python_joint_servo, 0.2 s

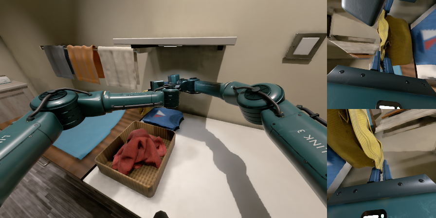R joints 100 7 -128 35 -147 -30 0, 766 -1 203, 61 77 -20, 16 13 98, 8. L joints 96 7 -96 82 22 -98 3, 641 54 210, 87 42 -25, -26 -5 -97, 8. Torso joints 256. Base. Head -1 31. Camera 119 -2 426, 85 -2 -52, -2 -100 0
right.servo_j([1.748, 0.124, -2.237, 0.616, -2.566, -0.524, -0.006])
right.gripper.move(0.008)
left.servo_j([1.677, 0.131, -1.670, 1.433, 0.387, -1.714, 0.046])
left.gripper.move(0.008)
torso.move(0.256)
base.move(0.000, 0.000, 0.000)
head.move(-0.020, 0.548)

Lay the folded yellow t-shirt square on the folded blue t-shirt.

right.servo_j([1.749, 0.130, -2.232, 0.629, -2.565, -0.517, -0.017])
right.gripper.move(0.005)
left.servo_j([1.675, 0.130, -1.670, 1.432, 0.386, -1.714, 0.049])
left.gripper.move(0.005)
